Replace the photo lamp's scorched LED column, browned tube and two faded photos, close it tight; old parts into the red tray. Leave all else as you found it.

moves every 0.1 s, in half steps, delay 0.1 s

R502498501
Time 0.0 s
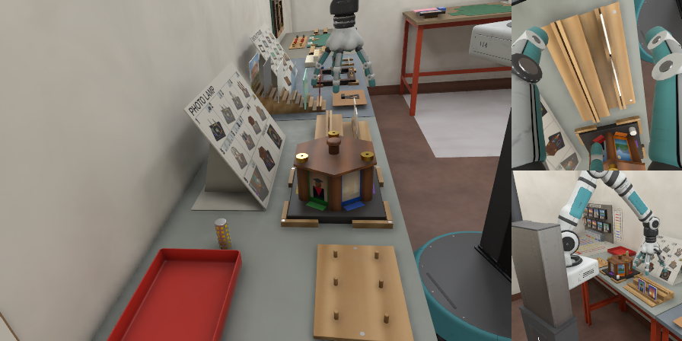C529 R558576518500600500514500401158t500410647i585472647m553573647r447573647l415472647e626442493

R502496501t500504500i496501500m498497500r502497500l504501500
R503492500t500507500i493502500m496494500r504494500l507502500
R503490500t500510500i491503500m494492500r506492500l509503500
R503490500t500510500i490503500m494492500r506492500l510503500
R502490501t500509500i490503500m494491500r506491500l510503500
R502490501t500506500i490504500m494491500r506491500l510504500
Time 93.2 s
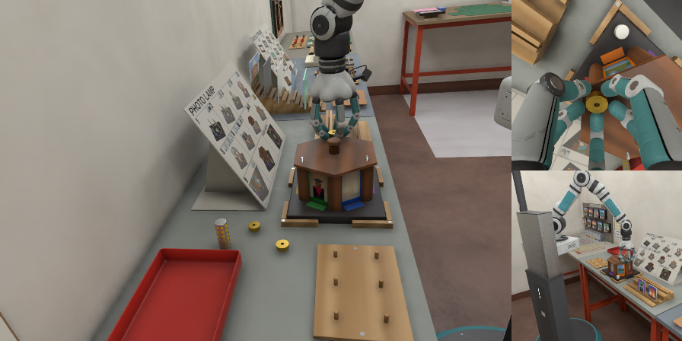C529 R537589454500600499443500418032t500475646i523492646m514519646r486519646l477493646e583449407

R501498498501604498500
R501498498500606500500
R503498500500606500500
R503498500500606500500
R501498498500606500500
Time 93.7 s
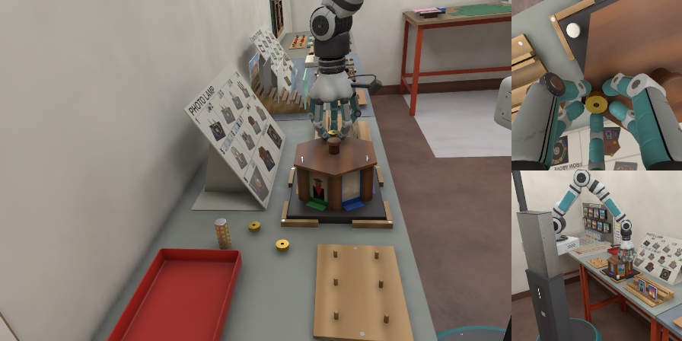C529 R537589454500600500400500503033t500475646i524492646m514520646r486519647l477493646e583449407

R501498498500606500500
R501498498500604500500
R501498498501604498500
R503500500501606498500
R503500500500606500500
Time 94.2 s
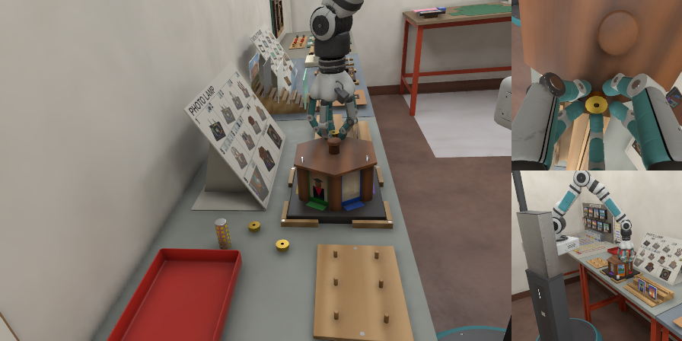C529 R537589454500600500448501585033t500475646i524493646m514520646r486519647l477493646e583449407

R503498500502606501500
R501498498502606501500
R501498498500604500500
R501498498500604500500
R501498498500606500500
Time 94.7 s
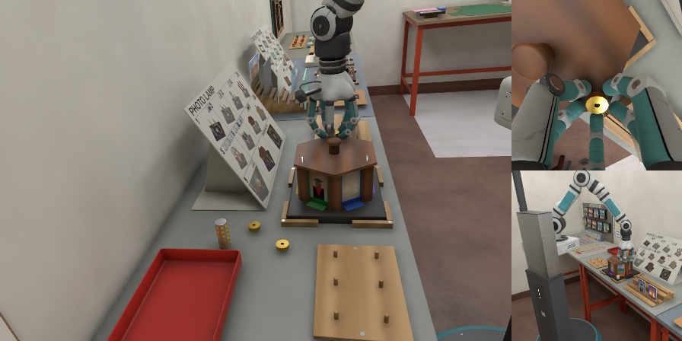C529 R537589454500600500543500590033t500475646i524493646m514520646r486519647l477493646e583449407

R501498498500606500500
R502498501500606500500
R503498500500604500500
R501498498501604498500t500501500m500499500r501499500l501500500
R501498498501606498500t500504500i496501500m498496500r503496500l504501500
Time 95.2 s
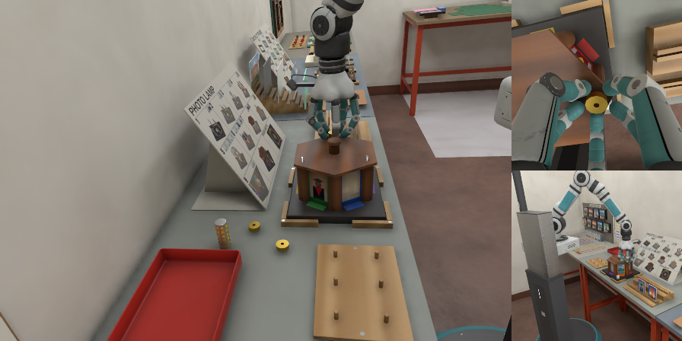C529 R537589454500600499599500513033t500475646i524493646m514520646r486519647l477493646e583449407

R501500498500604500500t500508500i493502500m496494500r505493500l508502500
R501500498500570500500i490503500m494492500r503496500
R501498498500528500500i496501500m497496500r504496500
Rt500502499i498501498m498498498r502497498l503501498
Rt500506496i491503494m494493494r506490494l510503494
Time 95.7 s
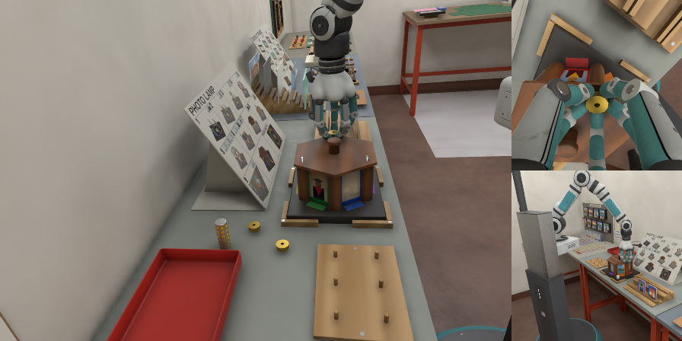C529 R537589454500600499584499445022t500481647i519494648m512515648r489516648l481494648e583449407

R503500500500496500500t500510494i487505492m491489491r508487491l514504492
R503498500502464501500
R501496498502422501500i487504493r508488492
R501496498500400500500r510489492l514504492
R501496498500396500500t500511494i485503492m491488492r511488491l515505491
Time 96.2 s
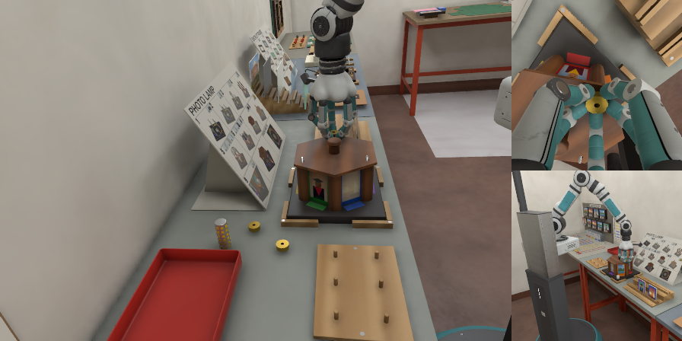C529 R537589454500600500596500471020t500482646i519495646m511515646r489514646l483494646e583449407

R501496498500394500500t500512494i483504491m490486491r512486490l517505490
R501496498500394500500t500512493i483504490
R500496500499394502500
R501496498499394502500
R501496498500394500500
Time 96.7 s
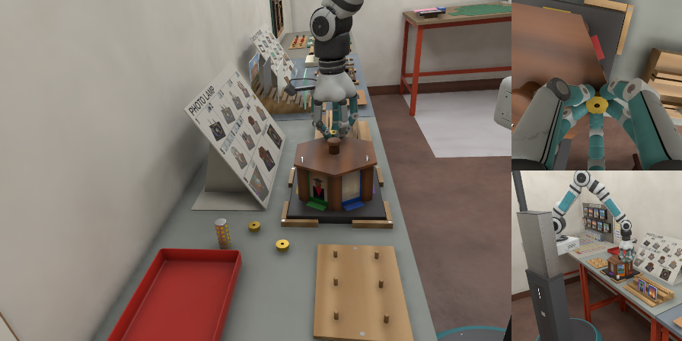C529 R537589454500600500577500564020t500482646i518495646m511515646r489514646l483495646e583449407

R501496498500394500500
R501496498499394502500
R501496498499396502500
R501496498500396500500
R501496498500394500500
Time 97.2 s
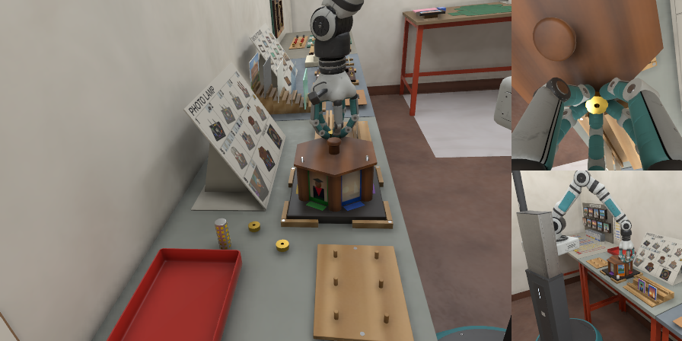C529 R537589454500600500488501599020t500482646i518495646m511515646r489514646l483495646e583449407

R501496498500394500500
R501496498499394502500
R501496498499394502500i483503491r513486490
R501496498500394500500
R501496498500394500500
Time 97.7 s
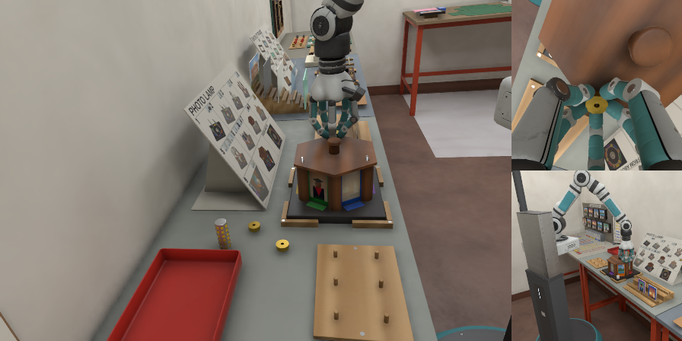C529 R537589454500600500410500544020t500482646i518495646m511514646r489514646l483494646e583449407

R501496498500394500500
R502496497500396500500
R502496497500396500500
R502496497500394500500t500511495i484503492m491488492r511488491l516504492
R503496500500394500500t500505498i493502497m496494497r505494497l507502497
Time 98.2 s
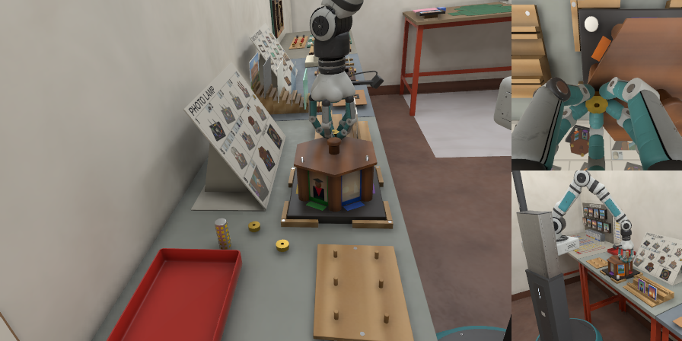C529 R537589454500600500414500449019t500482646i518494646m511514646r489514647l483495646e583449407

R503496500500394500500t500500499i500501500m500501500r500500501l500501500
R503496500499394502500t500499500i501500500r500501500l499500500
R503498500499394502500m500500499r500500499
R501498498500442500500t500499500i500499499m501500499r500501499l499500499
R501498498501526498500t500498499i501499499m501501499r500501499l498499499
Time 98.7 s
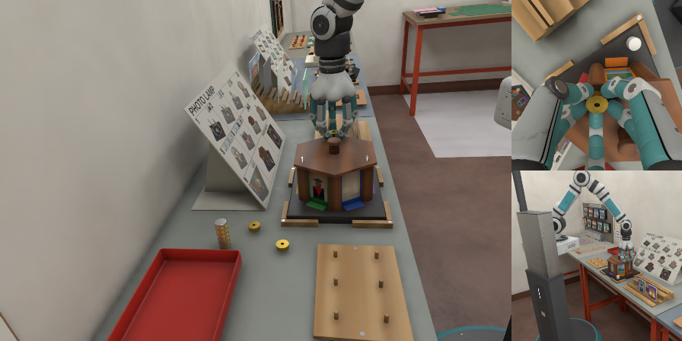C529 R537589454500600499496499400024t500480646i520494647m512516646r488515647l481494647e583449407

R501498498500584500500t500496499i503498499m503502499r499503499l497499499
R503498500500604500500t500497500m502502500l497499500
R503498500500606500500t500499500i502499500r499502500
R501500498500606500500t500500501m500501501r498503501
R501500498500606500500t500499501i500500501m500501501
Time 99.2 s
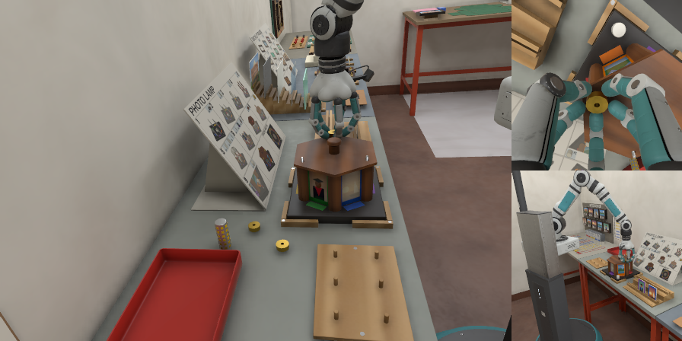C529 R537589454500600500437500423030t500477646i523492646m514518646r487518646l478493646e583449407

R501498498501606498500m500501501r499502500l499499501
R501498498501606498500t500499500m500501500
R501498498500604500500m500501500
R503498500500604500500
R503498500500606500500
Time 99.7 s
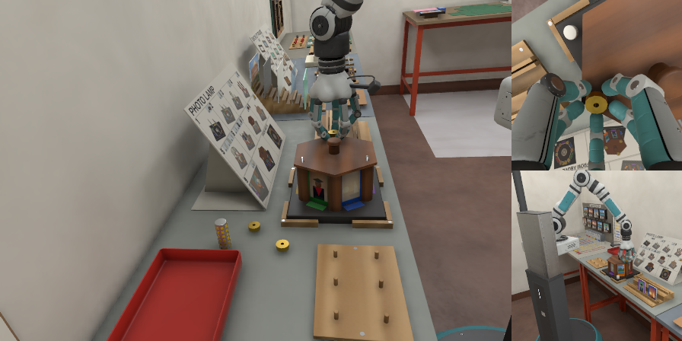C529 R537589454500600500401500511032t500476647i523492647m514519646r485520646l477492647e583449407

R501498498500606500500
R501498498500606500500
R501498498500606500500
R503498500500606500500
R503498500500604500500
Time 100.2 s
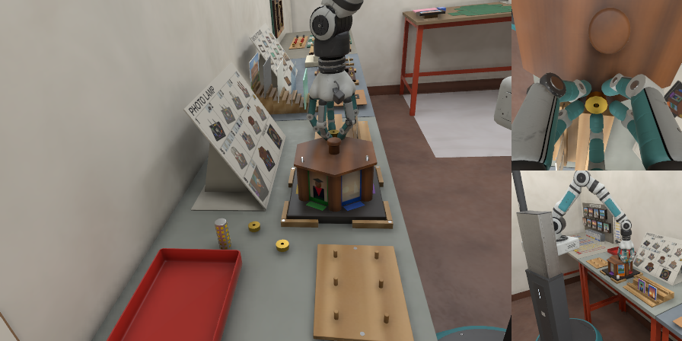C529 R537589454500600499455501589033t500476647i523492647m514520647r485520646l477492647e583449407

R501498498500604500500
R501498498501606498500
R501500498501606498500
R501500498502606501500
R503498500502604501500
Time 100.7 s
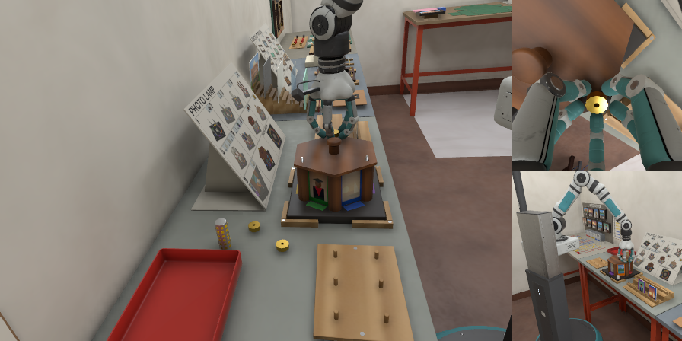C529 R537589454501600500550500586033t500476647i523492647m514520647r485520646l477492647e583449407

R503498500500604500500
R501498498500606500500
R501498498500606500500
R501498498500606500500t500503500i497501500m498498500r502498500l503501500
R501498498500606500500t500506500i494502500m496495500r504495500l505502500
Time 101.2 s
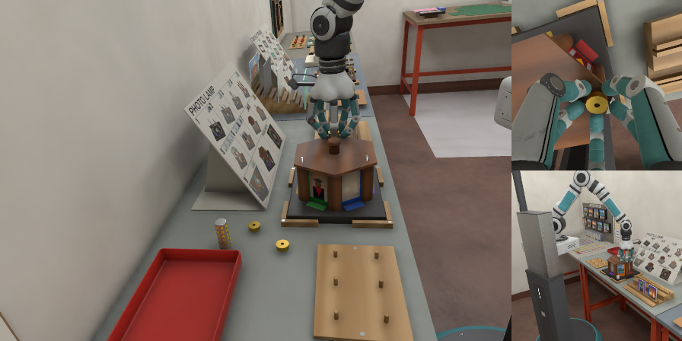C529 R537589454500600500600500505033t500476647i523492647m514520647r485520646l477492647e583449407

R501498498501592498500t500509500i495502500m495492500r505493500l505502500
R503498500501552498500t500505500i495502500m497496500r503496500l506502500
R503498500500516500500t500500499i499501500m500499500l506502500
Rt500505497i495502497m496494496r503495497l505502497
Rt500510495i488504493m492488492r508489493l511504493
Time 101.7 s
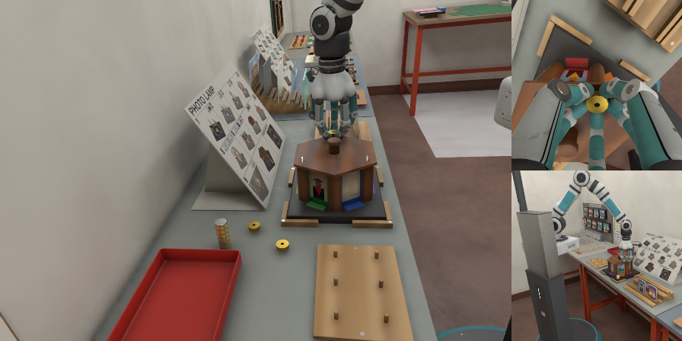C529 R537589454500600500584500445024t500480648i519494648m512516648r489516647l482494648e583449407

R503500500500486500500t500514493i483506490m489485489r510486490l515505489
R501498498500448500500t500511495i487505493m491488493r508489493l512504493
R501498498500412500500t500511495m492487493r508489493l512505493
R503498500500396500500i487503493
R503498500499394502500t500512493i484504491m491484490r511487491l514507491
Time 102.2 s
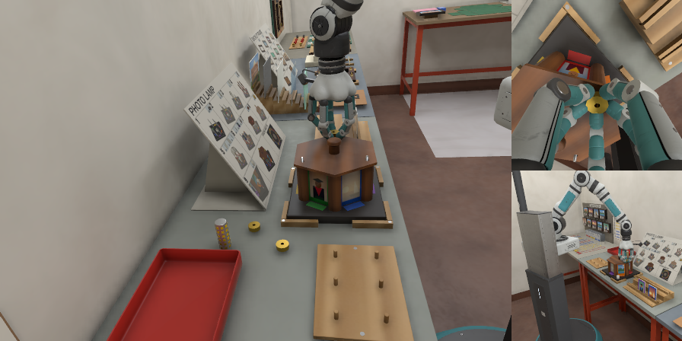C529 R537589454501600500598499478021t500482647i518495646m510516647r489514646l484493646e583449407

R501498498499394502500t500514493i482504490m491482489r512486490l516508490
R501498498500394500500
R501498498500394500500
R501498498499394502500
R502498501499396502500
